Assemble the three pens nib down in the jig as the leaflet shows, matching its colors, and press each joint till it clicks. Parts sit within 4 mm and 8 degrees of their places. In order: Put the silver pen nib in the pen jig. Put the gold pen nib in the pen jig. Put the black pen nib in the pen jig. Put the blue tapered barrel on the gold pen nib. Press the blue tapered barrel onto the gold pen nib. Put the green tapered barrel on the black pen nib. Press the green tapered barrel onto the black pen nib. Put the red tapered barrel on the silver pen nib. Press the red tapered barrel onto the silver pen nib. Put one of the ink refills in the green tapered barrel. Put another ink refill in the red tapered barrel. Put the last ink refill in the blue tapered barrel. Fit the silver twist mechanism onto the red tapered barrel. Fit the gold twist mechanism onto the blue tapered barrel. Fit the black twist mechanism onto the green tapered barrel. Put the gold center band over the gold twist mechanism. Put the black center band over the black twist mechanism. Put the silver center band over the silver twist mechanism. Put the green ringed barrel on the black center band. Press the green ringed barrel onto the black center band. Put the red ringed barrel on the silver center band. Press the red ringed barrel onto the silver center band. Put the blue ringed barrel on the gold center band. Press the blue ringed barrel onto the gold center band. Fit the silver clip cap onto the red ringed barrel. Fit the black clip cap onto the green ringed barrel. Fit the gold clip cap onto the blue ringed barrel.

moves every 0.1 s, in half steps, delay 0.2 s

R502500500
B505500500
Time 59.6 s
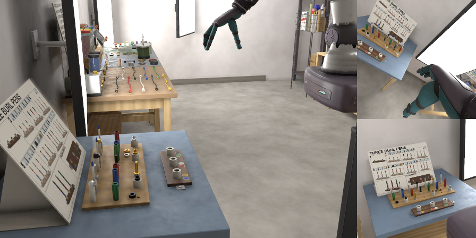C519 R540545595500600500400500494096t515488623i521606624m504606625r487607622l472604602e618444547

B518500500
B534500500
R490502499 B544500500
B544500500
B535500500
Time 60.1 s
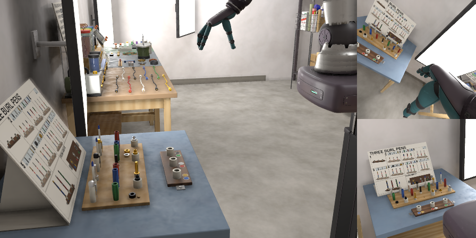C519 R531545594500600500400500494096t515488623i521606624m504606625r487607622l472604602e610444547

B519500500
hold
hold
hold
hold
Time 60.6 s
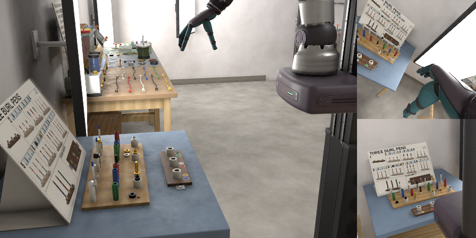C519 R517545593500600500400500494096t515488623i521606624m504606625r487607622l472604602e596444546

hold
hold
hold
hold
hold
Rr500497501
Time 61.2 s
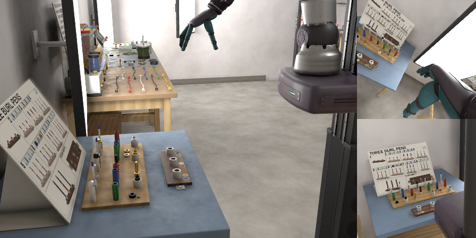C519 R518545593500600500400500494096t515488623i521606624m504606625r487607622l472604602e596444546

Ri501500500m501500500r500476499l501488505
Ri502500500m502500500r501442481l504457504
Rr502439455l507437481
Ri502500500r503460449l506449456
Rl503476456
Rl500498474
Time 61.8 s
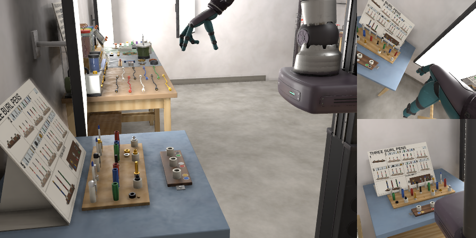C519 R518545593500600500400500494096t515488623i523605624m506606625r489544592l477549598e596444546

Rr500499496l500500494
R500502498t500508501i500489501m500492500r500501496l501501497
R495508490t500512501i500485501m500488500
R486520477t500512501i500486500m500488500
R470540456500498500500t500512500i500489500m500488500l500500499
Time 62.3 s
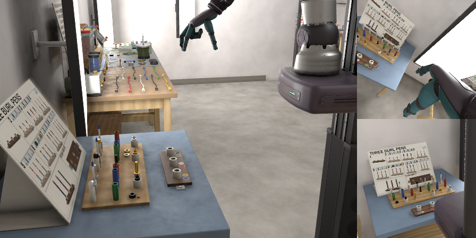C519 R518545593500600500400500494096t515489623i524603625m506605625r490539568l479538562e596444546

R456558438500496502500t500513500i500488500m500488500
R445574421t500513500i500487500m500488500
R438582411500496502500t500512500i500488500m501488500
R433588404500496502500t500511500i500488500m501488500
R433592402500494502500t500510500i500488500m500488500
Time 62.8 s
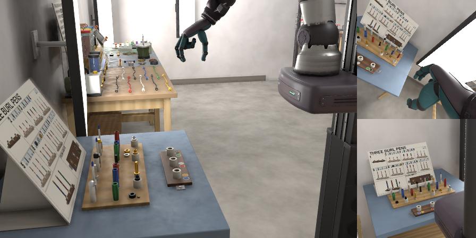C519 R510555583500600500400500492054t515512624i524578625m506583625r490540566l479539560e593445550

R433596404500494504500t500509500i500495500m500488500
R436602407500494504500t500509500i500495500m500495500
R440608413500494504500t500503500i500498500m500495500
R445610423t500504500
R452606434t500503499i500497499m500497499
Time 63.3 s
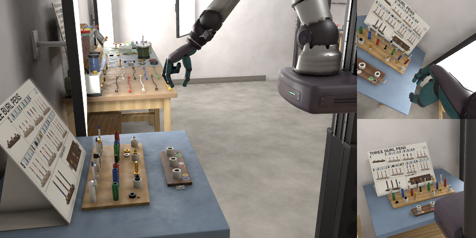C519 R497574565498600500401498488026t515526624i524566626m507567625r490540566l479539560e581452565

R459596447498498504500t500501500i500499500m500499500
R473576462t500501500i500501500
R484554473i500501500
R493530487t500501500
R499514492
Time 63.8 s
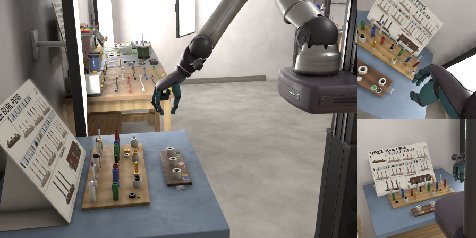C519 R488594554497600500401497486022t515528624i524564625m506565625r490540566l479539560e569477593

R502506496
hold
hold
hold
hold
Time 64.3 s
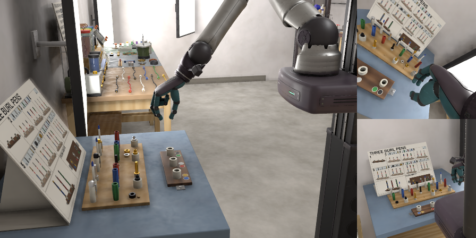C519 R488597552497600499401497486021t515529624i524564625m506565625r490540566l479539560e567484597

hold
R504498500
hold
R506496499
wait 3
R498490500t500502500i500499500m500498500
R492480499t500504499m500497499
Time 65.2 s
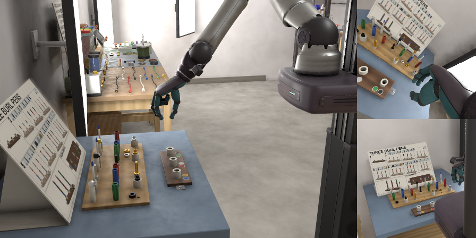C519 R488596552497600499401497486021t515529624i524564625m506565625r490540566l479539560e567483597

R472470498502500504500t500501500i500501500m500499500e490474475
R449470496504500504500t500506499i499498500m500497499r500500499l500500499e473478466
R419486495507500505500t500498500i500501500m500501500r500500501l501500500e449500468
R395506493507500507500t500504499i500498500m500498499r500500499l500500499
R385534492509500509500t500497501i500500501m500501501r500500501l500500501
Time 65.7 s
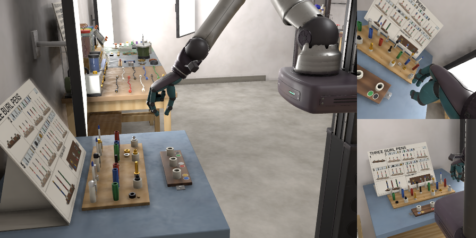C519 R484593552496600500401496486017t515531624i524564625m506563625r490540566l479539559e566480593

R391554492507502509500
R419568493507502507500
R449570494i500500499m500501500e454596520
R476560498e472580523
R492546499502500504500e486562521
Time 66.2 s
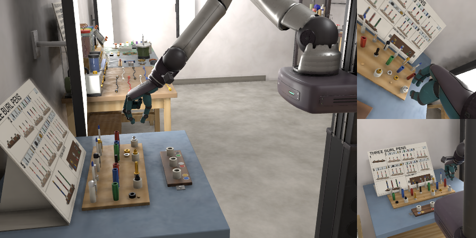C519 R463601551491599505401492486018t515530625i523563626m506563626r490540566l479539560e551489590

R498528500e493538515
hold
hold
R502502500
hold
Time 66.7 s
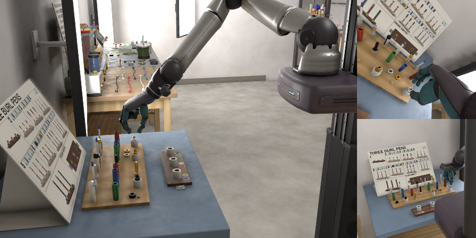C519 R460608551490599506401491486019t515530625i523563625m506563625r490540566l479539560e547501593

hold
hold
R502506500
R502512502
R502520502
R502524502
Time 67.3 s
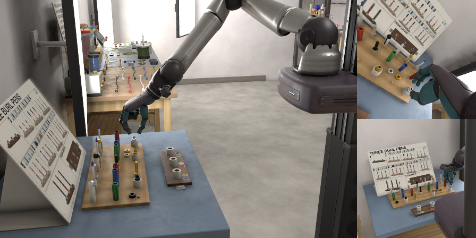C519 R460609551489599506401490486019t515530625i523563625m506563625r490540566l479539560e547501593

R502524502
R502520502
R502514500
hold
hold
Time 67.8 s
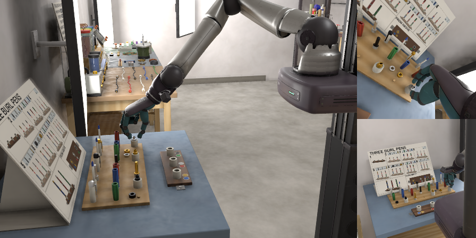C519 R460613552489599506401490486019t515530625i523563625m506563625r490540566l479539560e546506595

hold
hold
R500500500t500506500i500497501m500495500
hold
Rt500506500i500496500m500494500
Rt500505500i500493500m500494500
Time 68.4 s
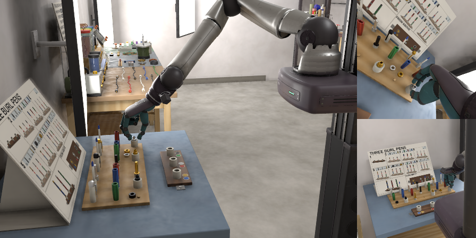C519 R460614552489599506401490486017t515531625i523563625m506563626r490540566l479539560e546507595

Rm500494500
Rt500500499i500494500m500494500
Rt500504499i500498499m500499499
R502500498t501509497i499497498m500498498r500501498l500500498
Rr500500497l501500497
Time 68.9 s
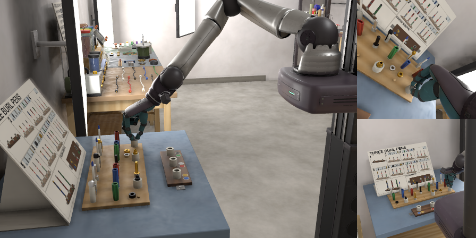C519 R460614552489599506401490486004t515535625i524555626m507553626r490540566l479539560e546507595

hold
Rt501506498i500497499m499497498r500500497l501500497
Rr500500497
hold
Rm500497499r500501498l500501498
hold
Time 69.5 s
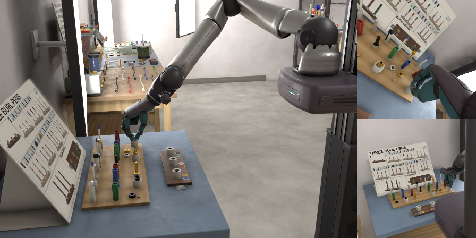C519 R460614552489599507401490486002t515538624i524555625m506554625r490540562l479539556e546507595

R502492500
R502482500r499501498l500501499
R502464500e505468492
R502448500e509450485
R506438495e512440481
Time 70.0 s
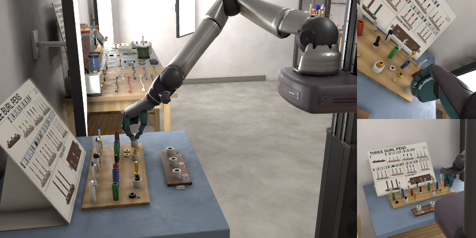C519 R460614552489599506401490486001t515539624i524555625m506554625r490541560l479540554e546506595

R511434489e514434479
R527438469e519442484
R547446446e519452488
R570460424e516470495
R586472406e510482497
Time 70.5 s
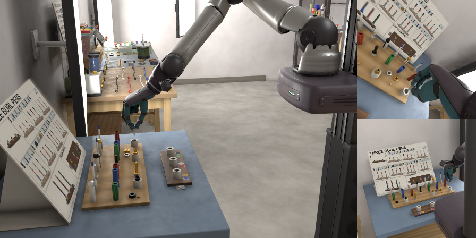C519 R461603550489599506401490486001t515539624i524555625m506554625r490542559l478541553e549495592

R593484397t501505499i499496499e498496496
R597494393e485508493
R597506393e471522487
R597516395e460530483
R588526404e450544478
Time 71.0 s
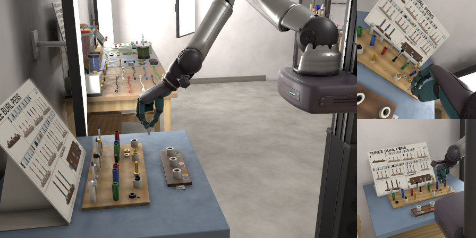C519 R477597533489599507401490486000t515540624i524555626m506553625r490542559l478541553e550492591

R575534417e446552475
R553536441
R535534463
R519524482
R509514493
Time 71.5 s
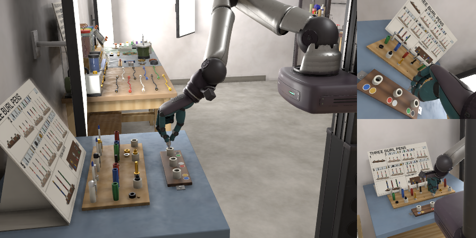C519 R492602515489599506401490486000t515540624i524555626m506553625r490542559l478541553e541500587

hold
hold
hold
R504506500502500502500
R504514500503500506500
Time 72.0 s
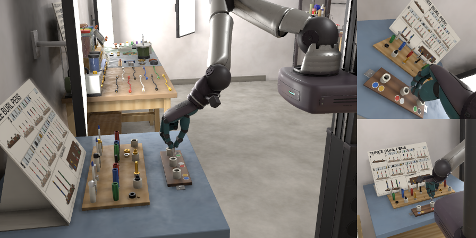C519 R494606513489599507401490486000t515540624i524555626m506553625r490542559l478541553e539504586

R506522497
R506526497502500504500
R504530500
R502530500502500502500e488534499
R502530502
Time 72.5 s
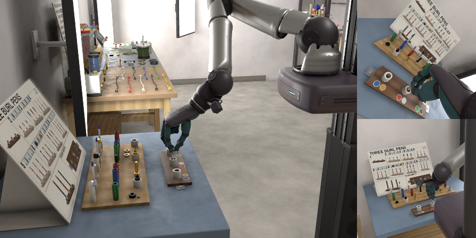C519 R495609513487599508402488486000t515540624i524555626m506553625r490542559l478541553e537507585

R502526502t500505499m500499500
hold
R502508500
hold
Rt501506498i499495499
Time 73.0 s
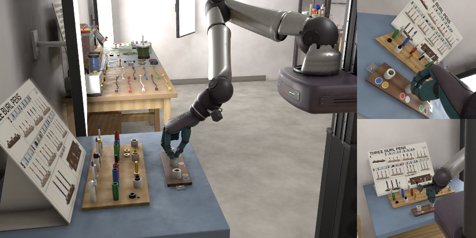C519 R495614513487599509402488486000t515540624i524555626m506553625r490542559l478541553e535512585

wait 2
Rt500503499i499498499
Rt500499500i500501500m500499500
Rt500498500i500503500m500502500
Rt500496500i500505500m500505500
Rt500491500i501510500m500511500r500500502l500500501
Rt501490500i500509499m500512500r500498503l500498503
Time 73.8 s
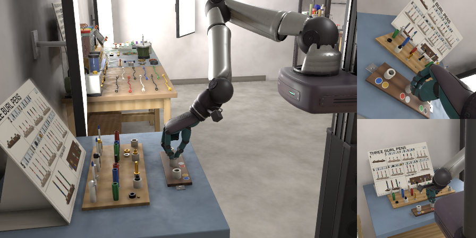C519 R495614513486599509402488486001t514539624i525557626m506553625r490542559l478541553e535512585

Rt501493500i499504499m500508500r500498504
Rt500498500m500502500r500498503l500500502
R502492500i499498500r500500502l501500502
R502480500t500501500r500500502l501499502
R498460502l501499503
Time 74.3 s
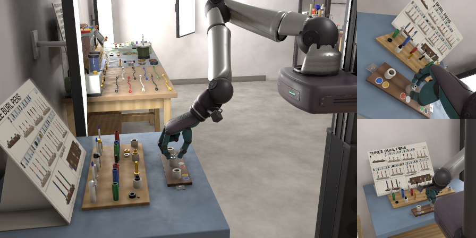C519 R495614513487599509402488486020t515529624i524565625m506564625r490539563l478540556e535513585

R490440505r500500502e523446506
R467430511498500500500r500501501
R432434524498500498500r500501501
R399450535498500496500e524444498
R375474541e509466493
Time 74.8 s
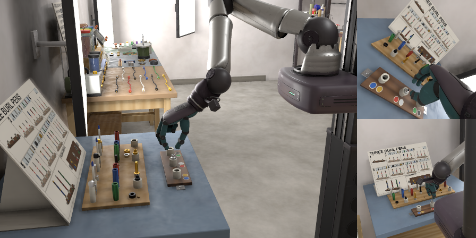C519 R492606514487599508402488486019t515530624i524563625m506564625r490540566l479539559e537506586

R371500544498500496500e493498491
R385528538
R414546530498500498500
R449556519498500500500
R477554510
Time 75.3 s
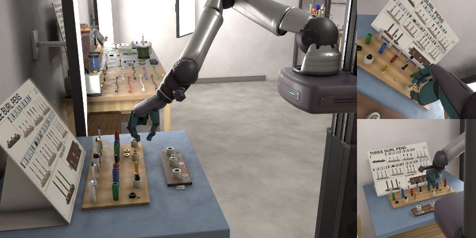C519 R469604521490599507401491486019t515530624i524563625m506564625r490540566l479539560e539500584

R492548503
R498534500
R500522500
hold
hold
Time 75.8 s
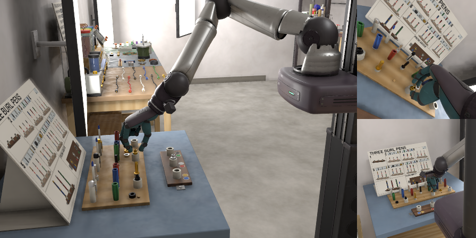C519 R464613523490599506401491486019t515530624i524563625m506564625r490540566l479539560e535508584

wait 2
Rt500504500i500496500m500496500
Re500504502
R500498500t500504500i500496500m500496500
Rt500504500i500496500m500496500
Rt500504500i500496500m500496500
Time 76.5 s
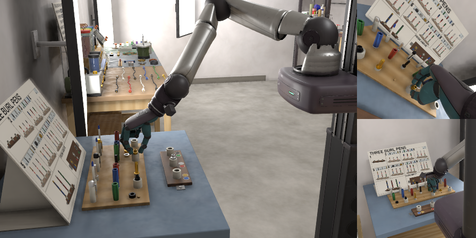C519 R464614523489599507401490486013t515533624i524561625m506561625r490540566l479539560e535510584

Rt500504500i500496500m500496500
Rt500499500i500495500m500496500
Ri500495500m500496500
Ri500501500m500495500
Rt500504499i500499500m500500499
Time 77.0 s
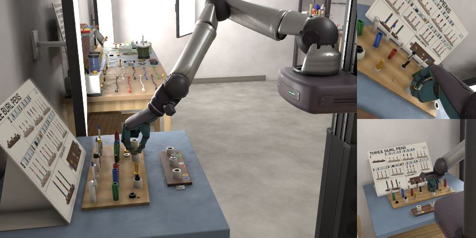C519 R464614523490599506401490486005t515536625i524556626m506556625r490540566l479539560e535510584

Rt501509498i499499499m500500499r500500498l500500498
Rt500507498m500501499r500500497
Rt500504499i499497499m500499500l501500497
Rm500498499r500500497
Rr500501498l500501498
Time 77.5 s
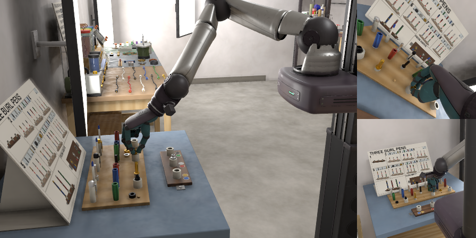C519 R464614523489599506401490486003t515537624i524555626m506555625r490540564l479539558e535510584

Rr500501498
hold
hold
R502492500
R502482500
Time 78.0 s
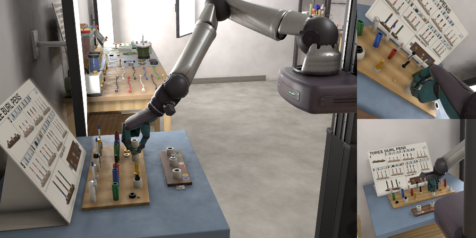C519 R464614523489599506401490486003t515537624i524554626m506554625r490541561l478540556e535510584

R502464500
R504446500e514456497
R510434495e518446494
R519432484e520442494
R541438464e515446489
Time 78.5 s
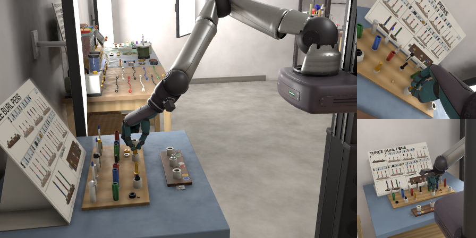C519 R464610523489599507401490486003t515537624i524554626m506554625r490541561l478540556e536506583

R565448442e506458481
R587462422e496474476
R603478411e483488469
R608496402e468506461
R608508404e457520450
